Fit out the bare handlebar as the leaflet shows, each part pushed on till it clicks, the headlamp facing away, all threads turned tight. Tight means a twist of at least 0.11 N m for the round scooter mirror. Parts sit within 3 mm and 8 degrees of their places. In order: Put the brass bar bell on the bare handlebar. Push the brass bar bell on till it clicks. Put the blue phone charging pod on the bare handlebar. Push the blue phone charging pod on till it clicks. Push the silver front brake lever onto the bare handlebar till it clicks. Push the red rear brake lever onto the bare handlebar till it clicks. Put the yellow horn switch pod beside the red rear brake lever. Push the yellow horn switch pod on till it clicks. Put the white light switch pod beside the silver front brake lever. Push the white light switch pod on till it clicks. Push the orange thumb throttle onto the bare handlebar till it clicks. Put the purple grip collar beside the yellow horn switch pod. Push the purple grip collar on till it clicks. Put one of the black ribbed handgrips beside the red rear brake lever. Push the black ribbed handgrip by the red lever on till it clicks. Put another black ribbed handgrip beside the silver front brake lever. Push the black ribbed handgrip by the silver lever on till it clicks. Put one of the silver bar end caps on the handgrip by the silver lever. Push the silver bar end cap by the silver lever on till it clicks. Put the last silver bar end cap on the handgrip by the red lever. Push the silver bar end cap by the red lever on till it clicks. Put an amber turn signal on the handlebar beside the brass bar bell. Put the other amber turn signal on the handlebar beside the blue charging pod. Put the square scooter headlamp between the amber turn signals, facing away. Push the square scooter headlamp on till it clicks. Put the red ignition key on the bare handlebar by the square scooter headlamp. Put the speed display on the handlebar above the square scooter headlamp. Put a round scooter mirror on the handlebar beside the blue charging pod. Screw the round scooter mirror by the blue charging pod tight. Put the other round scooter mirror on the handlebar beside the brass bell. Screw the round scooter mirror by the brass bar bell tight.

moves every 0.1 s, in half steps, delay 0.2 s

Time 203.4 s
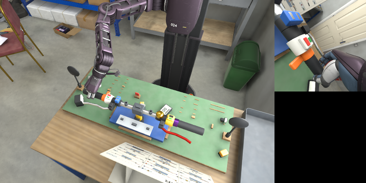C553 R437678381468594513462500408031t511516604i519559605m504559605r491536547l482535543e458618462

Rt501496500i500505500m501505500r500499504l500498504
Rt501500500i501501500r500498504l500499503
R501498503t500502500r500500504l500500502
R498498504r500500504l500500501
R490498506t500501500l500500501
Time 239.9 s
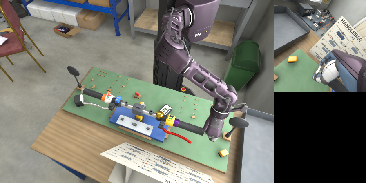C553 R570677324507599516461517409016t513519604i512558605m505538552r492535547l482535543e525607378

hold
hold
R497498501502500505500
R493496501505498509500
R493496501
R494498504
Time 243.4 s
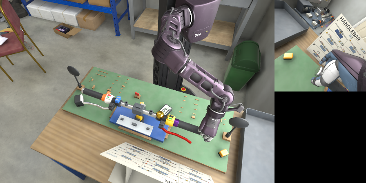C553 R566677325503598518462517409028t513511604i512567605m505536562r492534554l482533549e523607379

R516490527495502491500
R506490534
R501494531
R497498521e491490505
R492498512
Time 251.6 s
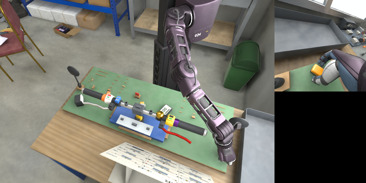C553 R590706313513594530531525408038t512514605i520565605m505565605r492534556l482533550e543639376

hold
R501500503t500507500i500496500m500495500
R500502504
Ri500496500m500495500
Rt500506500i500496500m500495500
Rt500505500i500496500m500495500
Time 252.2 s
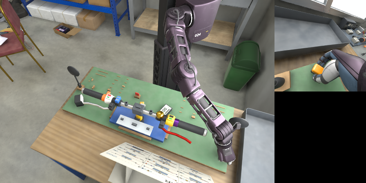C553 R590707313513594530531525408029t512519605i519561605m505561605r492534556l482533550e543639376

Rt500505500i500496500m500495500
Rt500500499i500496500m500500499
Ri500498500
Rt501514496i500496499m500494498r500500499l500500499
R501494503t503526491i499491497m500488496r500500497l500500498
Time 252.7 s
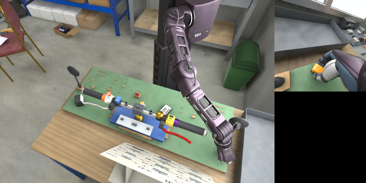C553 R590707313513594530531525408023t512521605i520556605m505558605r492534556l482533550e543639376

R499480502t504532487i498487495m500485494
R495462502500502500500t503529488i498486495m499484494l500500498
R476442500500506500500r500500498l501500498
R456428499500508500500r500500498e447444495
R436420499500512500500r500500498l501500498e434440500
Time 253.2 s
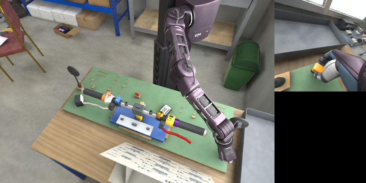C553 R589702313513594530530525408019t513525604i519557605m505557605r492534553l482533548e541637375

R429418500502516501500
R422418501502518501500m500485493r500500498l500500498
R419422504500520500500
R412426507500520500500
R410430513500522500500r500501498l500501498
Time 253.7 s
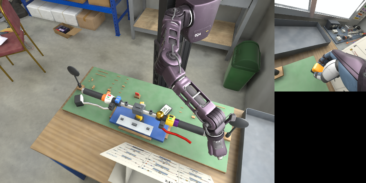C553 R570681312517594528516525405019t513525604i519557605m505556605r492534550l482533545e521621377

R407434518500522500500
R405440524500524500500
R405448528502524501500e428480544
R401452533502524501500r499501499l500501499e429484546
R401460537500522500500
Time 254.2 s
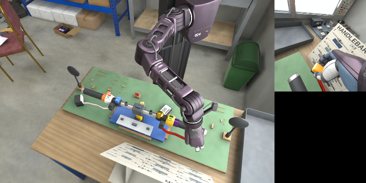C553 R546665316523594524497525403019t513525604i519556605m505556605r492535548l482534543e501614386

R398470542500524500500
R403484545502522501500
R407496547502520501500
R419510546500518500500
R431524543500516500500
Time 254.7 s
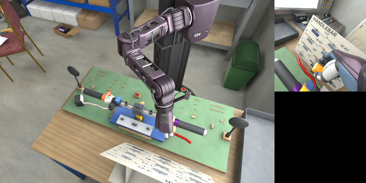C553 R524659324527594520480525405019t513525604i519556605m505556605r491535547l482535542e487615397

R444542540502514501500
R451558539502514501500
R459574536500512500500
R469580532500512500500t502528489m500484493r500501500
R481570522500508500500
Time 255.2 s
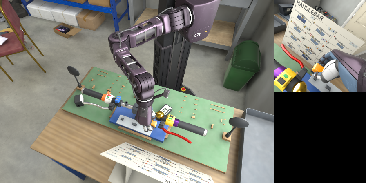C553 R507669334529594516467526409019t513525604i519556605m505556605r491535547l482535542e476624410

R492554512500506500500
R500528504
R503510504
hold
R502498501
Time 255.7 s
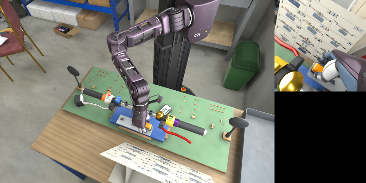C553 R504683338531594514462526411019t513525605i519556605m506556605r491536547l482535542e473628415

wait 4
R503500499
hold
hold
R502498501
hold
hold
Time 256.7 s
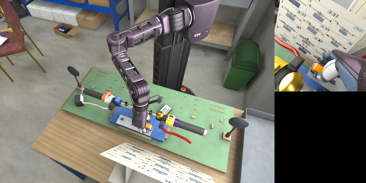C553 R504683337531594514462526411019t513525605i519556605m506556605r491536547l482535542e473627415

R505500504495498506500
R506502507490498513500
R506502507492498512500
R503504504i499487496m499484492
R502506501
R502506501
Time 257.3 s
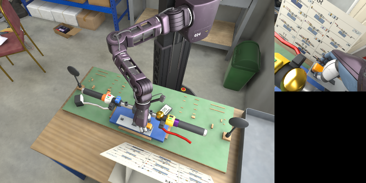C553 R504683338524596510462519410019t513525605i519556605m506556605r491536547l482535542e472628416

R501506503
R501506503
R502506501
R502506501
hold
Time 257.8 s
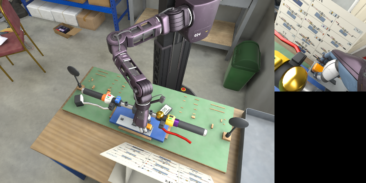C553 R504685338524596510462519410019t513525605i520556605m506556605r491536547l482535542e472628416

R504502502
hold
hold
hold
R501510503t505539479i498481493m499478488
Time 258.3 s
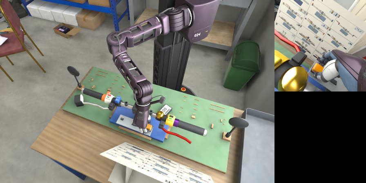C553 R504686338524596510462519410019t512525605i520556605m506556605r491536547l482535542e472628415

R501518503t506543474i497478491m498476486
R501522503500502500500t506544473i497477491m499475486
R501526503i497478491
R503530504t506544472
R505532503t507545470m497478489
hold
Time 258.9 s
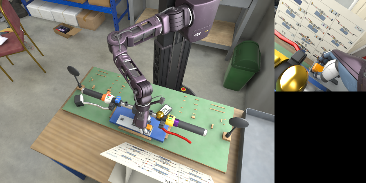C553 R504687338525596508461518410018t513524605i524554604m507555604r491536547l482535542e473628415

hold
hold
R505516503t505542476i494482494m497480492
R505504503t505539479i495484494m497482493
R505498503t504537481i496485494m498483493
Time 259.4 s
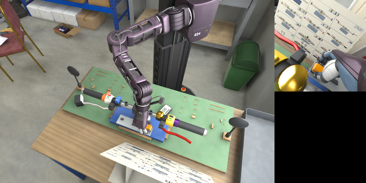C553 R504687338525597508461518410018t513524604i522554604m507555604r491536547l482535542e473628415

R503494504t505535483i497485495m500483493
R503494504t505534484i497486495m500483493
Rt505533485m499484494
Rt505532485
Rt505531486
Ri498486495
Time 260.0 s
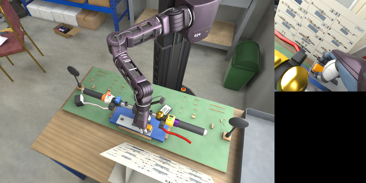C553 R504687338524597510461519410019t512525604i520556605m506556605r491536547l482535542e472628415

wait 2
R504494502t502516495i499493498m499492497
R502492501t500499500i500499500m500499500
R501492503t500498500i500502500m500502500
R501488503t500497500i500504500m500504500
R497476501t501491499i500509500m500508499r500500501l500499501
R492462498i500508500m500507500r500500503l500498504
R490448498t501495500i500503500m499502500r500499504l500499503
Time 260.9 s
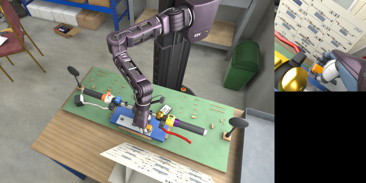C553 R504684338524596510461519410028t512520605i520560605m506561605r491536547l482535543e472628416

R494438499i500499500r500497504l501498503
R503432504t500501500r500498504l501499504
R509428504r500499504
R512434503t500501500
R512444503
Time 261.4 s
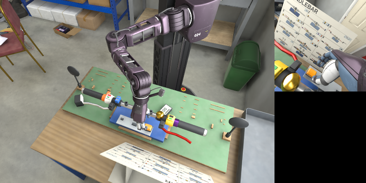C553 R502671338525596510461519410036t513515604i520563605m505563605r491534553l482532548e472627417

R507466503l500500501
hold
R502498501
hold
hold
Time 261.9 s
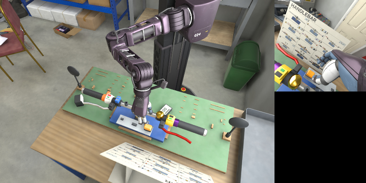C553 R504661338525596510461519410035t513516604i520563605m505563605r491534555l482532550e472626416

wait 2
B496495496
B490488490
B482478483
B474470476
B468463470
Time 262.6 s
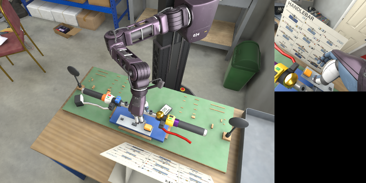C553 R498661340524597510459519411035t513516604i520563605m505563605r491534555l482532550e469626417

B463457465
B459453462
B456450460
B455450459
B456450458
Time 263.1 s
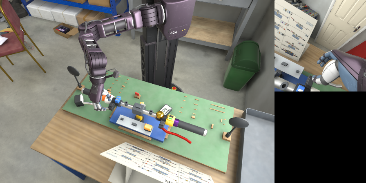C553 R448662360526596506448519417035t513516604i520563605m505563605r491534555l482532550e428626442

B457451459
B460454462
B465460468
B470465472
R508498497 B476472478
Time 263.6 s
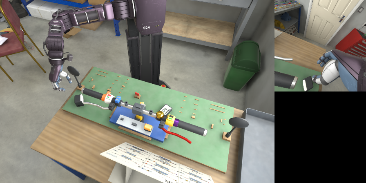C553 R403661386527596502438519424035t513516604i520563605m505563605r491534555l482532550e398626466

B484481485
B492490492
hold
hold
hold
